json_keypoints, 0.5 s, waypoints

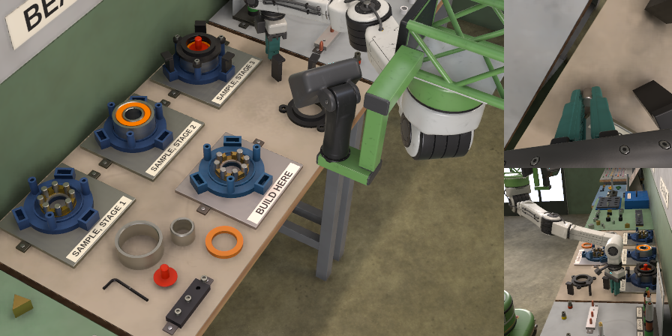R 895 -401 18, 0 0 -100, -71 71 0, 13. Base. Camera 91 1066 1364, 35 -59 -73, -86 -51 0
{"arm": {"points": [895.0, -400.5, 138.4, 906.5, -412.4, 18.5, 883.3, -389.4, 18.4]}, "base": [0.0, 0.0, 0.000]}

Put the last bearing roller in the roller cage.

{"arm": {"points": [893.8, -397.6, 226.7, 904.0, -408.1, 106.8, 883.6, -387.8, 106.7]}}
